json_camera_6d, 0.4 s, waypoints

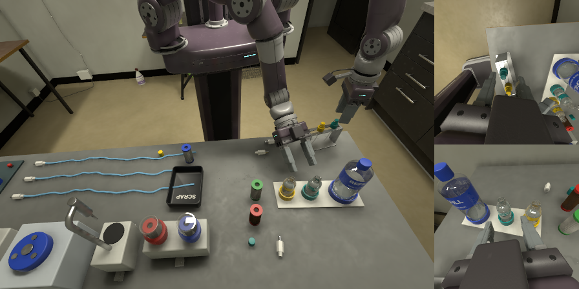R 256 61 602, 31 94 -12, -94 29 -18, 56. L 405 -97 644, 7 66 75, -20 75 -63, 42. Base. Camera 596, -7 -66 -75
{"right": {"position": [0.256, 0.061, 0.602], "rotation": [0.135, -0.173, -0.976, -0.941, 0.287, -0.181], "gripper": 0.056}, "left": {"position": [0.405, -0.097, 0.644], "rotation": [0.976, 0.108, -0.187, -0.204, 0.747, -0.632], "gripper": 0.042}, "base": [0.000, 0.000, 0.000]}

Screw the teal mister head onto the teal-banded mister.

{"right": {"position": [0.256, 0.061, 0.602], "rotation": [0.135, -0.173, -0.976, -0.941, 0.287, -0.181], "gripper": 0.056}, "left": {"position": [0.406, -0.097, 0.656], "rotation": [0.997, -0.058, -0.047, 0.013, 0.754, -0.657], "gripper": 0.042}, "base": [0.000, 0.000, 0.000]}
